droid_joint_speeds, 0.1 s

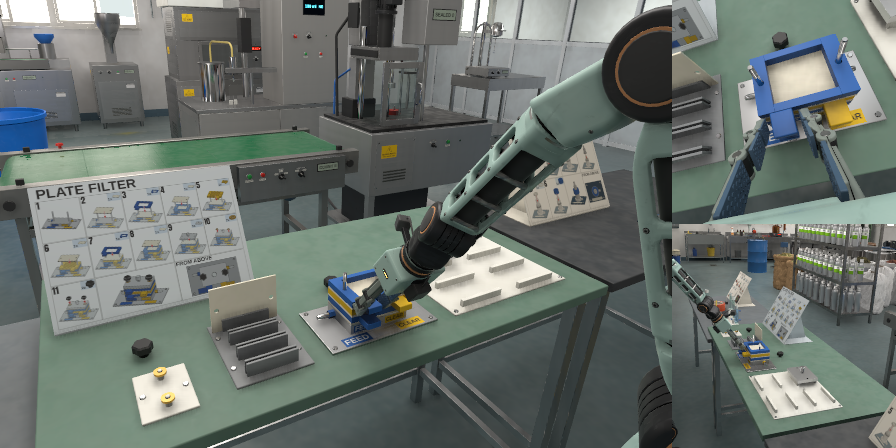R joints -26 12 -26 130 48 1 140, 548 0 85, 61 -5 -79, -9 -100 -1, 46. Torso joints 301. Base. Camera -54 510 577, 76 -52 -39, -56 -83 2

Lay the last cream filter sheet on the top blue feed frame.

[0.02, 0.00, 0.02, 0.00, 0.00, 0.00, -0.01, 0.67, 0.000, 0.000, 0.000, 0.00]
